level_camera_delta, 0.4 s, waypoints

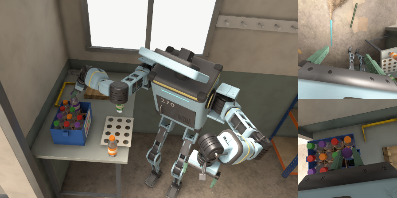R -409 1016 1156, -53 85 -2, -3 0 100, 30. L 266 879 523, 0 100 0, -85 0 52, 110. Base. Camera 1255, 5 66 75, 100 -7 0

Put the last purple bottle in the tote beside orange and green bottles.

R500561500500503500492 L501499500500500500500 B500500500
